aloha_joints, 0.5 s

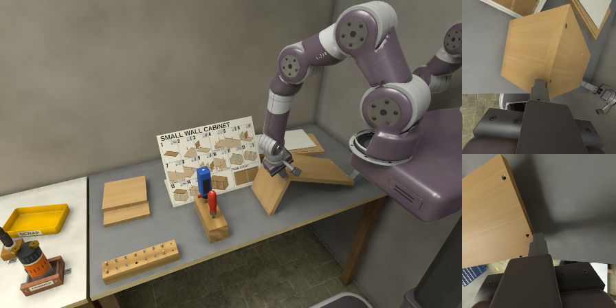R joints 14 70 69 36 94 30 -93, 384 -153 854, 22 46 -86, -18 -84 -50, 0. L joints 22 36 75 61 89 29 -103, 399 209 983, 27 -41 -87, 3 -90 44, 0. Torso joints 981. Base. Camera -307 698 1659, 76 -31 -57, -39 -92 -2
[0.386, 0.633, 1.317, 1.063, 1.545, 0.507, -1.801, 0.00, 0.241, 1.227, 1.211, 0.627, 1.647, 0.528, -1.621, 0.00, 0.981, 0.000, 0.000, 0.000]

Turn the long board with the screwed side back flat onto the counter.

[0.515, 0.740, 1.190, 1.071, 1.352, 0.611, -1.709, 0.00, 0.236, 0.932, 1.309, 0.826, 1.593, 0.637, -1.578, 0.00, 0.981, 0.000, 0.000, 0.000]
